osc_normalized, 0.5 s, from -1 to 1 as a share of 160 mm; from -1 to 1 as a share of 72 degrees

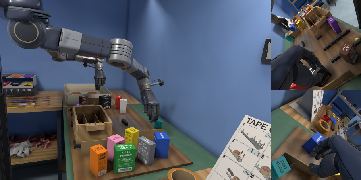R 587 -164 137, 0 -7 -100, -2 -100 7, 15, tips 16 32 125, 24 62 125, 6 62 126, -10 40 66, -21 39 59. L 433 433 157, 0 -8 -100, 7 99 -8, 14, tips 15 -32 124, 24 -61 125, 6 -61 125, -10 -40 66, -22 -38 59. Base. Camera 172 -905 462, 38 90 -22, 92 -38 8

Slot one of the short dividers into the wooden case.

[0.000, 0.000, 0.000, 0.000, 0.000, 0.000, 0.69, 0.000, 0.000, 0.000, 0.000, 0.000, 0.000, 0.000, 0.000, 0.000, 0.000, 0.000, 0.000, 0.000, 0.000, 0.000, 0.019, 0.103, -0.124, -0.003, -0.001, 0.040, 0.70, 0.000, 0.000, 0.000, 0.000, 0.000, 0.000, 0.000, 0.000, 0.000, 0.000, 0.000, 0.000, 0.000, 0.000, 0.000, 0.000, 0.000, 0.000]
